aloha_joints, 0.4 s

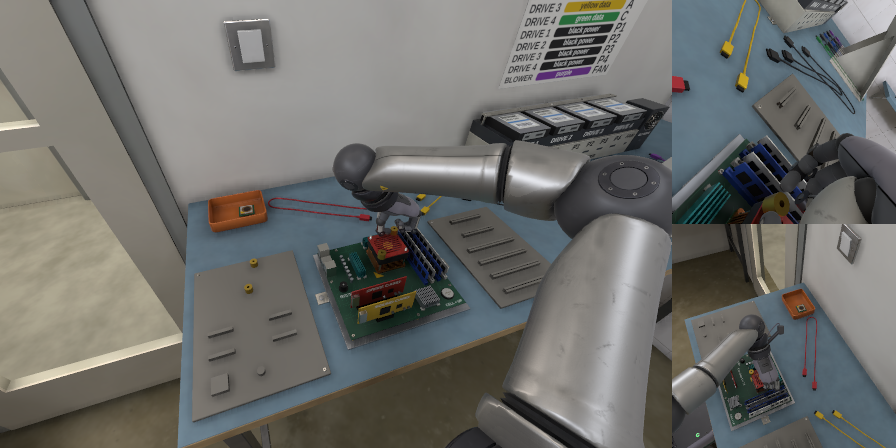R joints 148 55 28 104 89 100 -48, 439 -363 59, 0 0 -100, -21 -98 0, 11, tips 14 23 91, 15 56 92, 5 37 62, -8 34 55. Torso joints 650. Base. Head -30 42. Camera 123 -44 474, 64 -37 -67, -50 -87 0
[2.575, 0.955, 0.493, 1.813, 1.562, 1.742, -0.842, 0.14, 0.014, 0.023, 0.091, 0.015, 0.056, 0.092, 0.005, 0.037, 0.062, -0.008, 0.034, 0.055, 0.650, 0.000, 0.000, 0.000, -0.525, 0.732]

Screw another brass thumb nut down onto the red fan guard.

[2.773, 1.507, 0.566, 2.101, 1.107, 1.538, -1.860, 0.14, 0.014, 0.023, 0.091, 0.014, 0.056, 0.092, 0.005, 0.037, 0.062, -0.008, 0.034, 0.055, 0.652, 0.000, 0.000, 0.000, -0.527, 0.732]
